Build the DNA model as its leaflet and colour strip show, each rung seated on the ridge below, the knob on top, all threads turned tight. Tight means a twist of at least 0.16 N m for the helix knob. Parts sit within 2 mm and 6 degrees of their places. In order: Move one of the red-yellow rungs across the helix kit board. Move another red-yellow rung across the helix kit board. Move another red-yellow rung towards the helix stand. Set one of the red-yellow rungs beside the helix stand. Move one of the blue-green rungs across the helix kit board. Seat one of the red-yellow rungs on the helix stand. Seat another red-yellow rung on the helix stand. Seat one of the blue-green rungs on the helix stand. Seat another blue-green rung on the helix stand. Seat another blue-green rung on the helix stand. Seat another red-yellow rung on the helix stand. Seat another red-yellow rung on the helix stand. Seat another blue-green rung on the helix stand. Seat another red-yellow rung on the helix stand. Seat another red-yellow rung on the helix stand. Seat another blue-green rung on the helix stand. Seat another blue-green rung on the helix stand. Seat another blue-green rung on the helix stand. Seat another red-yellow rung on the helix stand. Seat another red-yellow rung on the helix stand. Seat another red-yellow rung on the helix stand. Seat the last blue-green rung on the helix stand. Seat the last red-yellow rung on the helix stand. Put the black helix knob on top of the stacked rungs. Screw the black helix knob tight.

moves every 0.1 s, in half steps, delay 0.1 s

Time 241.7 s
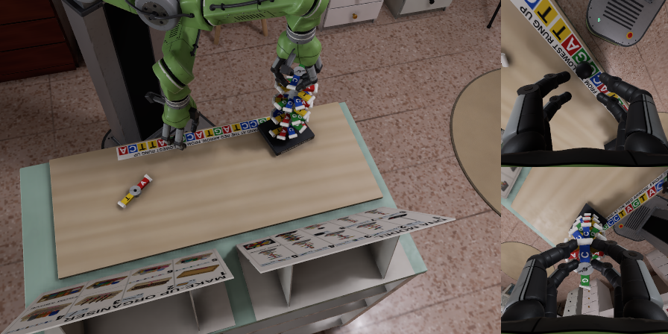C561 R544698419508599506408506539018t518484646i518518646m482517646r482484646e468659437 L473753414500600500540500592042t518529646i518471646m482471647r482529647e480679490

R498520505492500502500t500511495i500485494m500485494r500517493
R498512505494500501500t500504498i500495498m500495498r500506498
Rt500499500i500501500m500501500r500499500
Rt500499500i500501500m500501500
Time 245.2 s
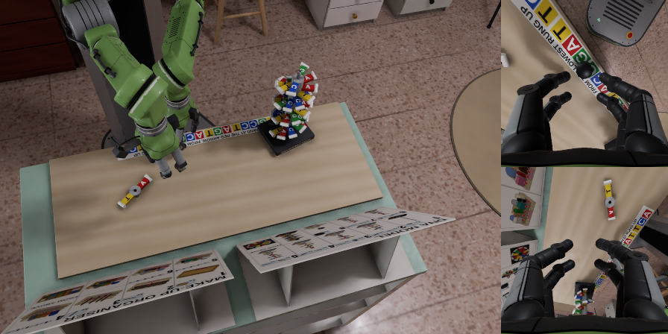C561 R468716369504600503437501578033t518476646i518525646m482524646r482476646e428673432 L473753414500600500540500592042t518529646i518471646m482471647r482529647e480679490

R432592505498482501500
R433592507499482503500
R435592506498482501500
R439588506498482501500
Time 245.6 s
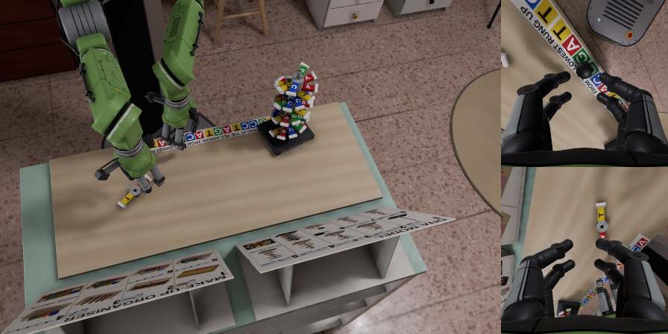C561 R453736369503600503428500570033t518476646i518525646m482524646r482476646e422681438 L473753414500600500540500592042t518529646i518471646m482471647r482529647e480679490

R444578505498484501500
R459554504498488501500
R475532504498492501500
R488514502
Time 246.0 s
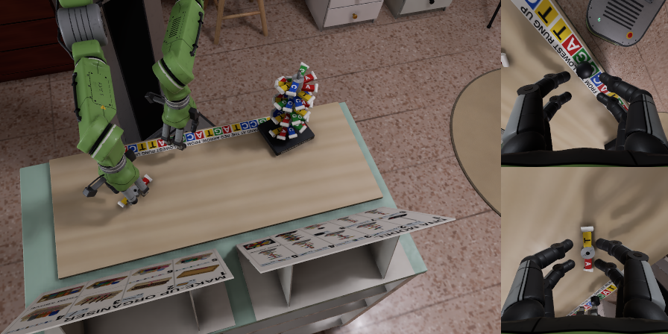C561 R442752369503600504421500561033t518476646i518525646m482524646r482476646e419685441 L473753413500600500540500592042t518529646i518471646m482471647r482529647e480679490

R495506503
hold
R501498502500500500500
hold
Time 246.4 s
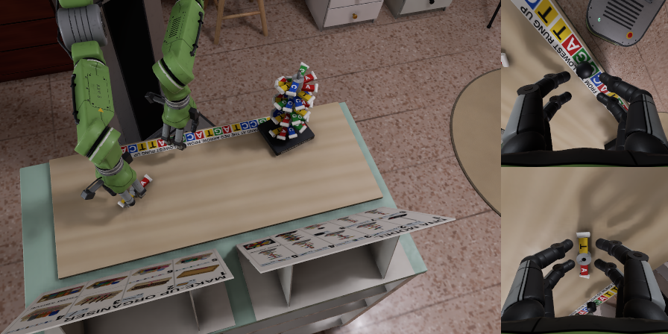C561 R440755369503600503420500560033t518476646i518525646m482524646r482476646e419686442 L473753414500600500540500592042t518529646i518471646m482471647r482529647e480679490

hold
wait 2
R502498504
hold
hold
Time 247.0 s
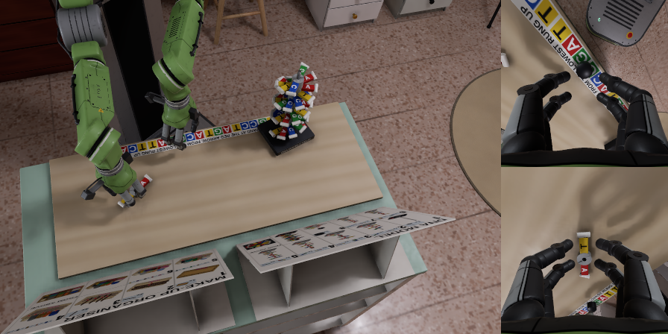C561 R440755369503600504420500560033t518476646i518525646m482524646r482476646e419686441 L473753414500600500540500592042t518529646i518471646m482471647r482529647e480679490

hold
R500506504
R500516504
R501522502
R501524502
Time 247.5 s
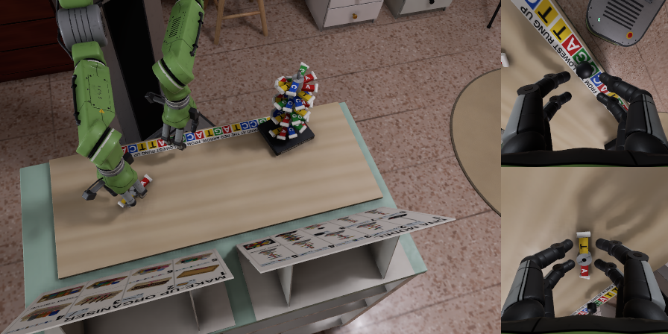C561 R440756369503600504420500560033t518476646i518525646m482524646r482476646e419686441 L473753414500600500540500592042t518529646i518471646m482471647r482529647e480679490

R499520503
R499514503
hold
hold
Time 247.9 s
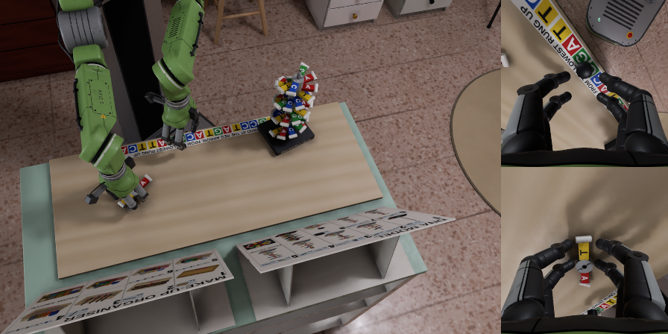C561 R440761369503600504420500560033t518476646i518525646m482524646r482476646e419687441 L473753413500600500540500592042t518529646i518471646m482471647r482529647e480679490

Rt500502500i500498500m500498500r500502500
Rt500504500i500496500m500496500r500504500
Rt500504500
Rt500504500i500496500m500496500r500504500
Rt500504500i500496500m500496500r500504500
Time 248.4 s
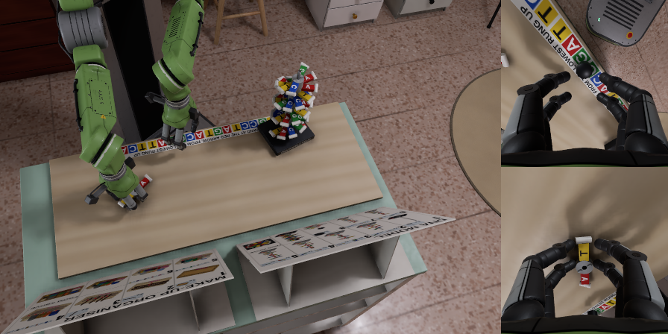C561 R440761369503600504420500560027t518479646i518522646m482521646r482479646e419687441 L473753414500600500540500592042t518529646i518471646m482471647r482529647e480679490

Rt500504500m500496500
Rt500504500i500496500m500501500r500499500
Rt500501500i500499500m500498499r500501500
Rt500505498i500491497m500490497r500510497
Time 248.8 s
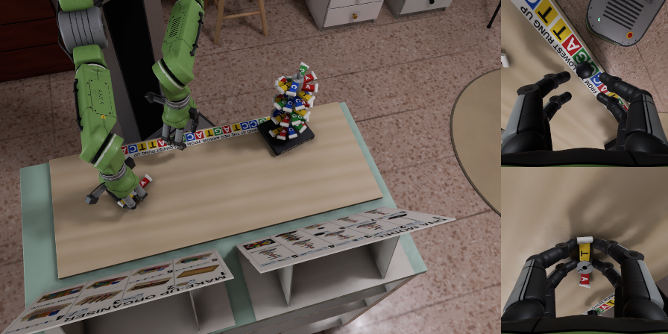C561 R440761369503600503420500560021t518482647i518519646m482519647r482480646e419687441 L473753414500600500540500592042t518529646i518471646m482471647r482529647e480679490

Rt500511496i500484494m500482494r500518494
Rt500510496i500485495m500484495r500516495
Ri500487495
hold
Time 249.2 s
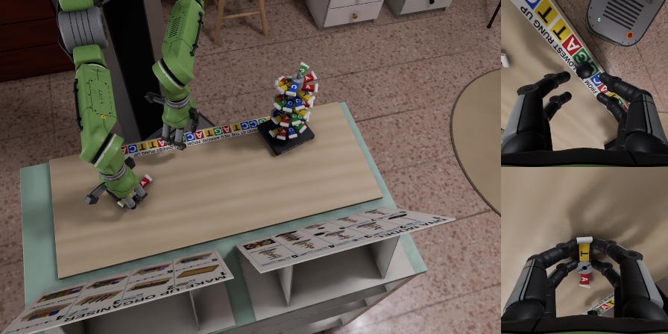C561 R440761369503600503420500560018t518483646i518517646m482518646r482482646e419687441 L473753414500600500540500592042t518529646i518471646m482471647r482529647e480679490

hold
R501480502
R505456504
R524430503500496500500
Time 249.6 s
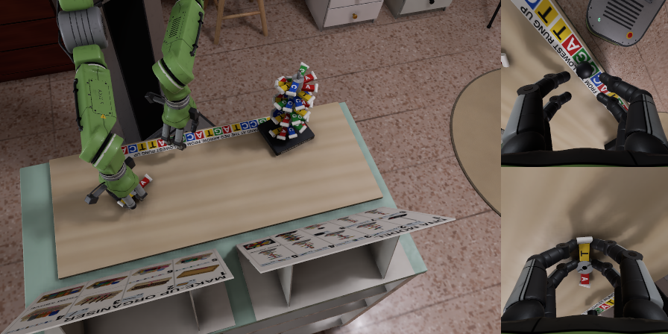C561 R440761369503600504420500560018t518484646i518517646m482518646r482482646e419687441 L473753414500600500540500592042t518529646i518471646m482471647r482529647e480679490

R544414506500492500500t501510495i500485494m500483493r500516493
R560404506502492499500t501512495i500483493m500481492r500519492
R567404507502490499500t500513494i500481492m500479491r500521491
R571402505502490499500r500520492
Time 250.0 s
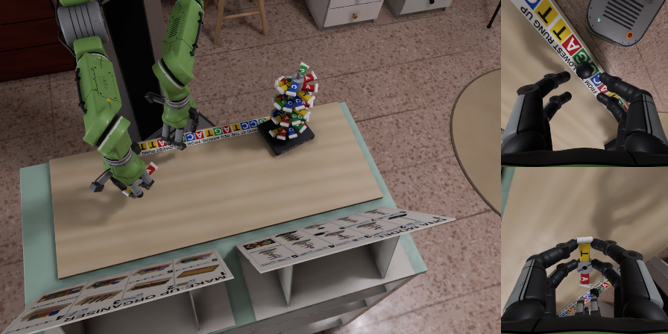C561 R448743370503600503417500556017t518484646i518517646m482518646r482482646e420683441 L473753414500600500540500592042t518529646i518471646m482471647r482529647e480679490

R570402508502490499500
R569402506502490499500
R570404508504490498500
R571404509
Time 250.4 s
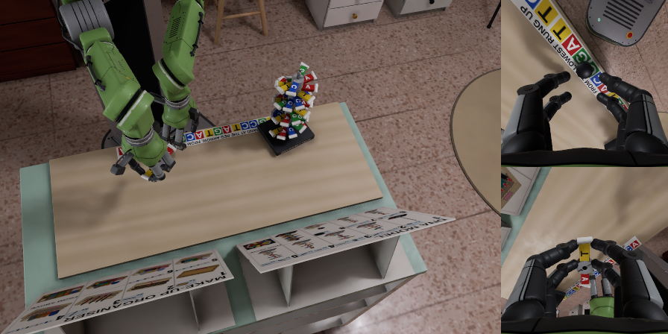C561 R463723371503600504414501550017t518484646i518517646m482518646r482482646e425676435 L473753413500600500540500592042t518529646i518471646m482471647r482529647e480679490

R573406513
R574412519501504497500t501510496i500485494m500482493r500517493
R578418526501514497500t501508497i500488496m500485494r500514495
R582426538502528499500e535440493 Le500502500
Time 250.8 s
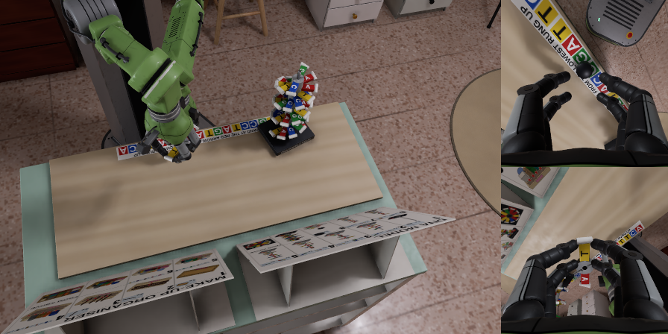C561 R478704373504600505413501549017t518484646i518517646m482518646r482482646e432665430 L473753413500600500540500592042t518529646i518471646m482471647r482529647e480679490

R585434547502542499500e536450499 Le500504500
R585448556501558497500t500510496i500485494m500483493r500516493e538478502
R582464563501568497500t500512495i500483493m500481492r500518492e534496509 Le501500497
R573480563501572497500t500513495i500481492m500479491r500520491e531502515
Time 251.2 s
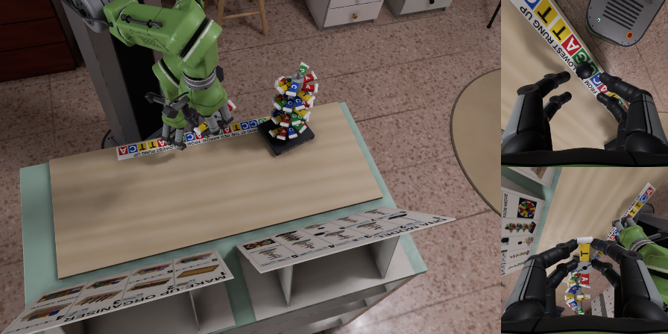C561 R495691382506600504431501572018t518484646i518517646m482518646r482482646e440656430 L473753414500600500540500592042t518529646i518471646m482471647r482529647e480680490

R564490563501574497500e524502519
R559498563501576497500t501513495r500520492e524504519
R559498563501576497500e527504520 Le501494497
R559500563499576498500e530502518
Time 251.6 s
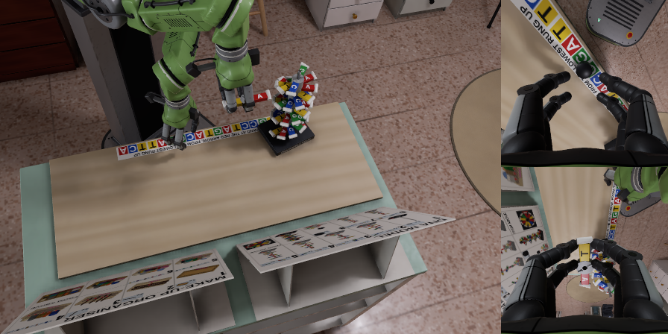C561 R510688395508600500477502597017t518484646i518517646m482518646r482482646e445656434 L473753414500600500540500592042t518529646i518471646m482471647r482529647e480680490

R559498563499576498500e533496519
R559502563501576497500e535494518
R558500562501574497500e537490518
R558500562499576498500e542488518
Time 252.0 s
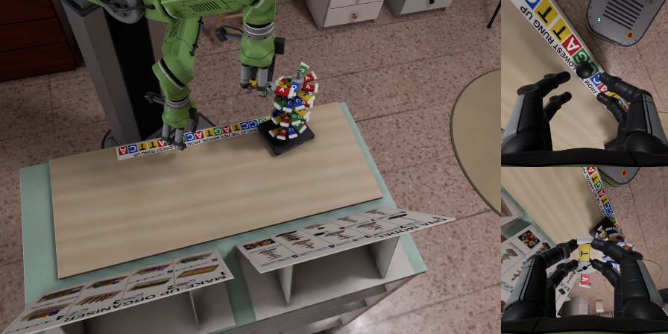C561 R522689408507600496532502595017t518484646i518517646m482518646r482482646e452656438 L473753414500600500540500592042t518529646i518471646m482471647r482529647e480679490

R557500563499576498500e546490518
R558500562499576498500e549490519
R558500562499574498500e552484520
R555498559499570498500
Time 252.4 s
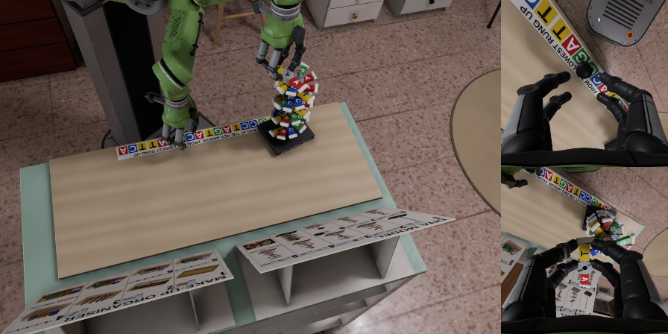C561 R535689421504600492576503564017t518484646i518517646m482518646r482482646e462653442 L473753414500600500540500592042t518529646i518471646m482471647r482529647e480680490

R548502551499564498500
R532510535500544496500
R514518517500522496500
R501516506501508497500
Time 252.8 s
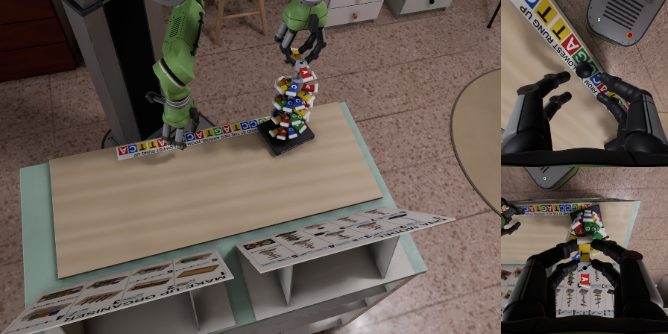C561 R545690431500599490597503526017t518484646i518517646m482518646r482482646e472651446 L473753414500600500540500592042t518529646i518471646m482471647r482529647e480680490

R496508502t500508497i500488495m500485494r500513495
hold
hold
hold
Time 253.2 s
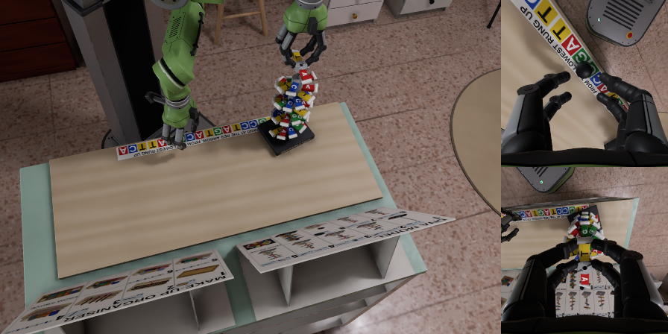C561 R545693432501600490597502522017t518484646i518517646m482518646r482482646e472653447 L473753414500600500540500592042t518529646i518471646m482471647r482529647e480680490

hold
hold
R497498499
hold
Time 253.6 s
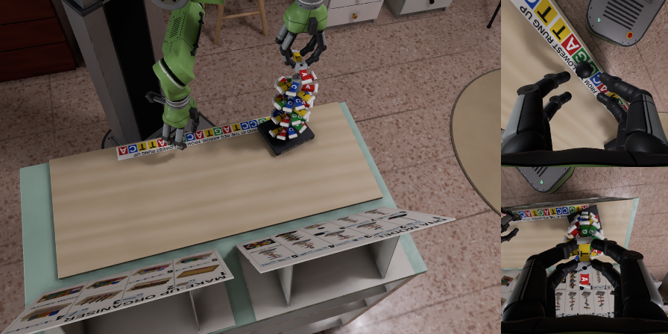C561 R545693432501600490597502522017t518484646i518517645m482518646r482482646e472654446 L473753414500600500540500592042t518529646i518471646m482471647r482529647e480680490

R496500500
hold
hold
hold
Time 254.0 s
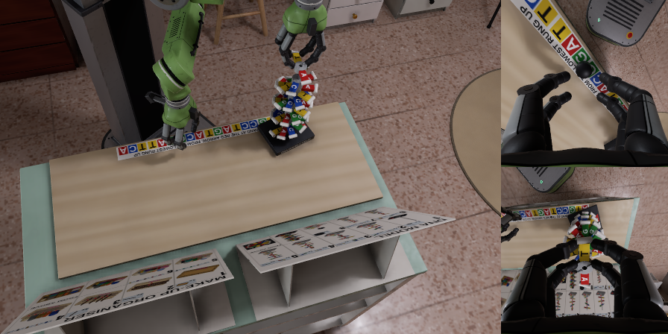C561 R545693431501600490597502522017t518484646i518517645m482518646r482482646e472654446 L473753414500600500540500592042t518529646i518471646m482471647r482529647e480680490

R498502501
R498506501501500497500
R498510501
R496510502
R497506504
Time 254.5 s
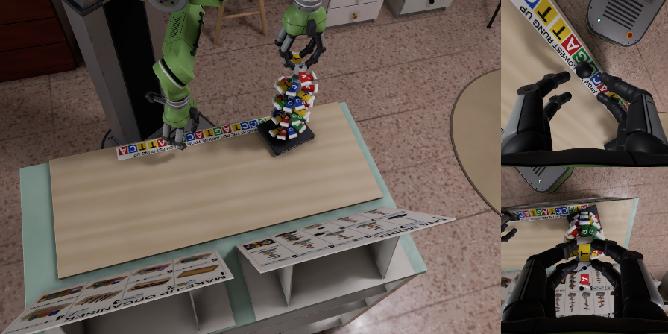C561 R545694431502600491597501522017t518484646i518517645m482518646r482482646e471655446 L473753414500600500540500592042t518529646i518471646m482471647r482529647e480680490

hold
R498500501
hold
L498500501
R498504501 L498508501
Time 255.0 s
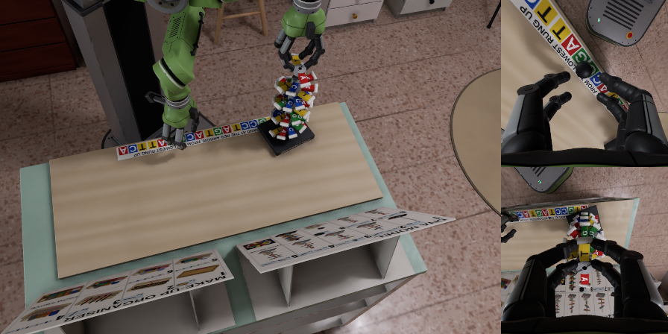C561 R545695432502600491597500522017t518484646i518517645m482517646r482482646e471656446 L473753414500600500540500592042t518529646i518471646m482471647r482529647e480680490

R499510503 L498518501
R499514503 L498526501
R498514501 L499528498
R496510502 L498524501
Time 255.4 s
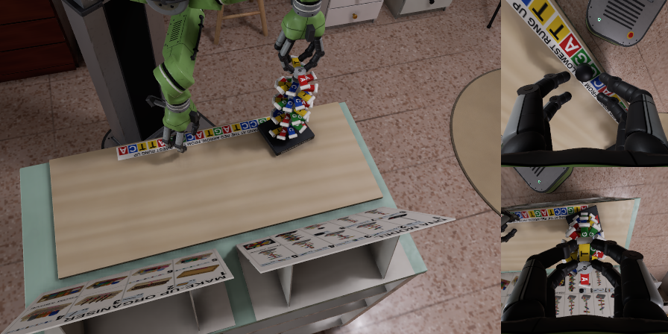C561 R545698432502600491597500522017t518484646i518517645m482517646r482482646e471657446 L473757414500600500540500592042t518529646i518471646m482471647r482529647e480680489

L499518503
L498508501
hold
hold
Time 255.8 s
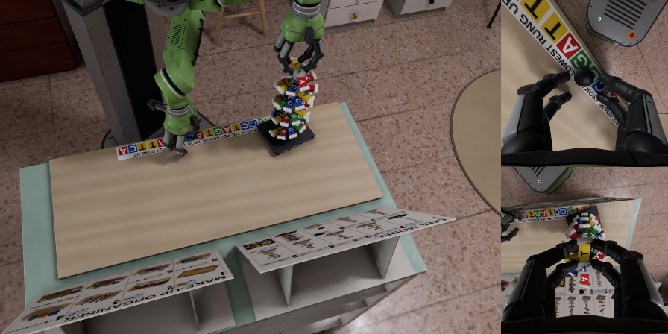C561 R545699432502600491597500522017t518484646i518517645m482518646r482482646e470658446 L473760414500600500540500592042t518529646i518471646m482471647r482529647e480681489

Rt501506498i499491497m499489496r499511497 Lt500498500i500502500m500503500r500497500
Rt500502499i500497499m500496499r500504499 Lt500492500i500508500m500509500r500491500
Rt500499500i500501500m500501500r500499500 Lt500489500i500511500m500512500r500488500
Rt500499500i500501500m500501500r500499500 Lt500495500i500505500m500504500r500496500
Rt500498500i500502500m500502500r500498500 Lt500496499i500507498m500508498r500493498
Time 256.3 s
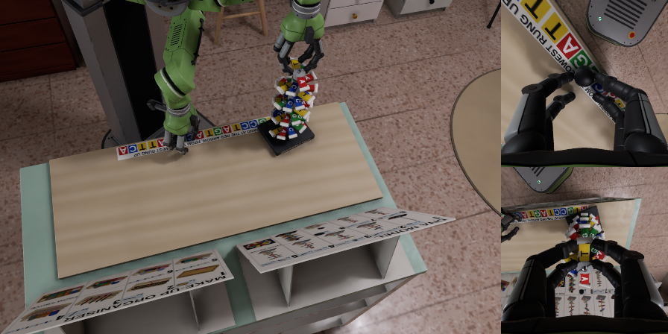C561 R545699432502600491597500522020t518482646i518519646m482519647r482480646e470658446 L473760414500600500540500592027t518521646i518478647m482479647r482521647e480681489

Rt500498500i500502500m500502500r500498500 Lt500492497i500514495m500513495r500487495
Rt500496500i500504500m500503500r500496500 Lt500486494i500521491m500521491r500480491
Ri500503500m500503500r500498500 Li500520493m500516493r500484493
Rt500497500 Lt500484495i500520493m500511496r500489496
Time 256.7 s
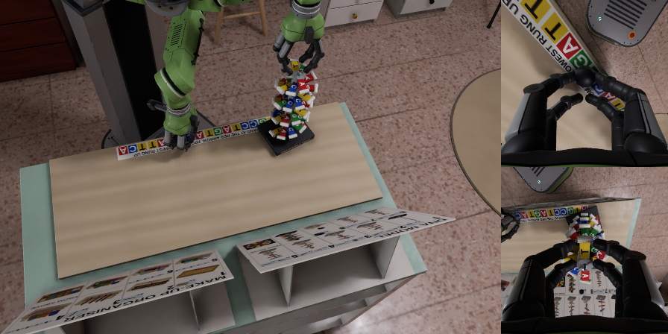C561 R545699432502600491597500522026t518479646i518522646m482522647r482478646e470658446 L473760414500600500540500592024t518520646i518480645m482494641r482507641e480681489

Rt500498500i500501501m500502500r500499500 Lm500507498r500493498
Ri500501501 Li500521493
Li500522492
Ri500501500
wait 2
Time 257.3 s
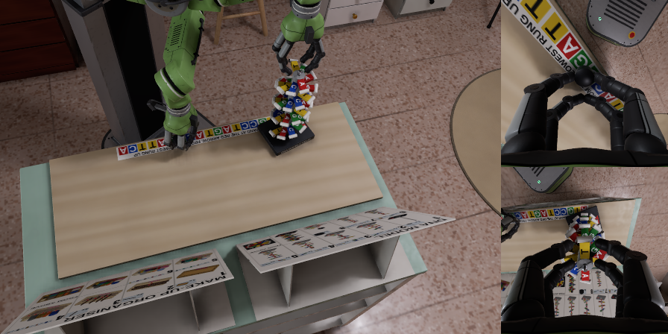C561 R545699432502600491597500522031t518477646i518524647m482524647r482476646e470658446 L473760414500600500540500592024t518519646i518479646m482494642r482506642e480681489

R497484511
R492468515499498498500
R483452493502490499500
R468446463503482501500e479460482 Le502502499
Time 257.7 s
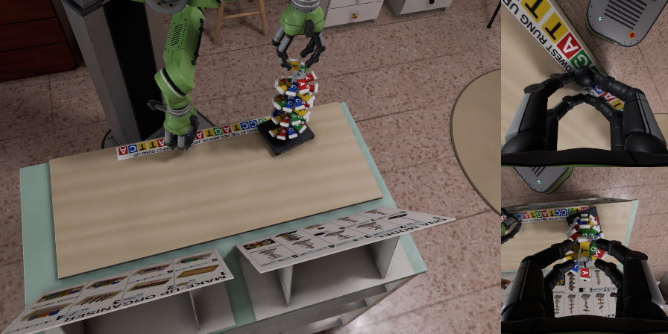C561 R544694433503600490597500524032t518477646i518524647m482524647r482476646e470657447 L473760413500600500540500592024t518519646i518479646m482494642r482506642e480681489

R446460438501480502500e459464475 Le500504500
R425484429501480502500
R413504427501482502500t501499500
R409510429501484502500
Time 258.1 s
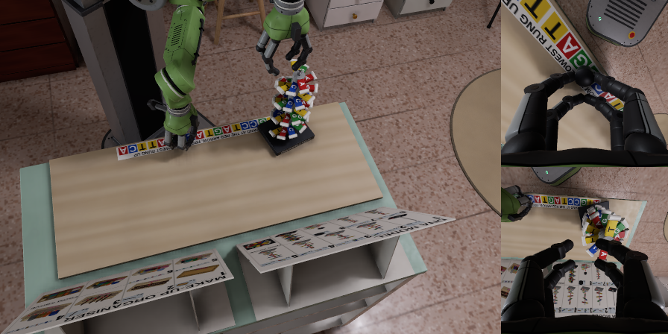C561 R533688420504600492593499538032t518477646i518524647m482524647r482476646e461652443 L473760413500600500540500592024t518520646i518480646m482494642r482506642e480682489

R408514431502486504500
R409516433502486504500
R410518435499486503500
R408520436499486503500e448526492
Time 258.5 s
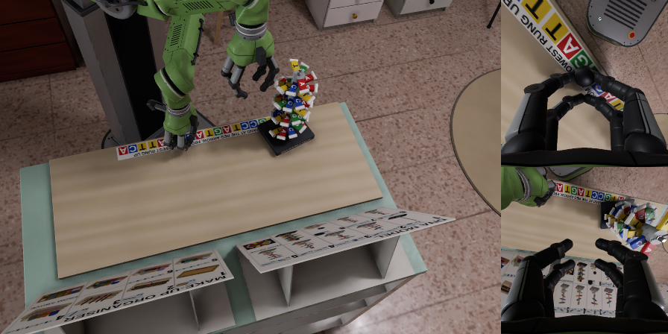C561 R514691405505600494588499547033t519476646i518524647m482524647r482476646e447655439 L473760413500600500540500592024t518520646i518480646m482494642r482506642e480682489

R407520434499486503500e453526493
R407518434499488503500
R409516433499488503500e462516493 Le499482494
R408518436499486503500
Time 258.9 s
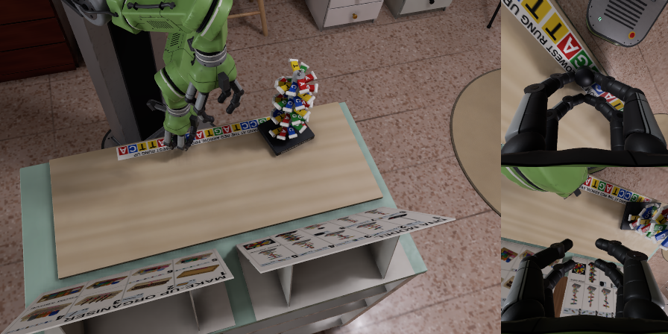C561 R497694393505600494584499555033t519476646i518524647m482524647r482476646e436660438 L473760413500600500540500592024t518520646i518480646m482494642r482506642e480683489

R408518436499486503500
R407520437500488504500e475512491
R408514439499488503500
R406514440501488502500
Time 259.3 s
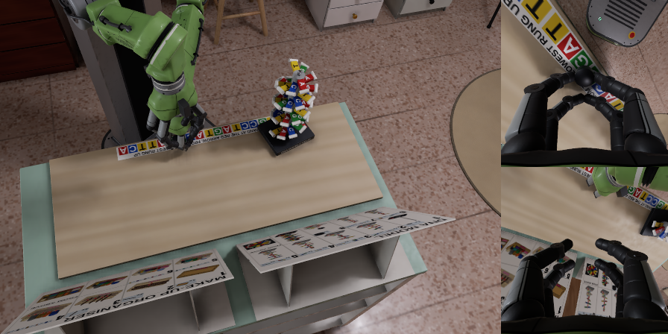C561 R478698379505600495578499563033t519476646i518524647m482524647r482476646e429662437 L473760413500600500540500592024t518520646i518480646m482494642r482506642e480681488

R405510442501488502500
R403510443499490503500
R404508445499490503500
R404508445499490503500
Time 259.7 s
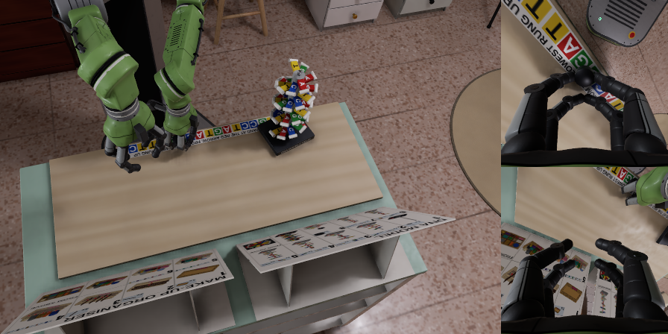C561 R459701365505600497572499569033t519476646i518524647m482524647r482476646e425663434 L473760413500600500540500592024t518520646i518480646m482494642r482506642e480681489

R407504450499492503500e484500470
R415502457499494503500 Le501494497
R439500472499496503500
R464500483
